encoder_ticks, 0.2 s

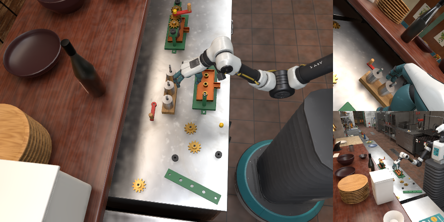R joints 28 7 105 10 -86 -5, 572 -253 160, 16 -1 -99, 98 13 16, 68, tips 15 6 124, 23 87 126, 6 90 125, -10 40 66, -21 39 60. Torso joints 410. Base. Camera 564 333 1078, 10 -44 -89, -99 0 -11
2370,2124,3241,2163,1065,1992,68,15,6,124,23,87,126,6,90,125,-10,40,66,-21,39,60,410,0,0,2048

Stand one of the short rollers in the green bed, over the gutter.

2477,2114,3071,2225,1089,1897,62,15,8,124,23,85,126,6,86,125,-10,40,66,-21,39,60,410,0,0,2048
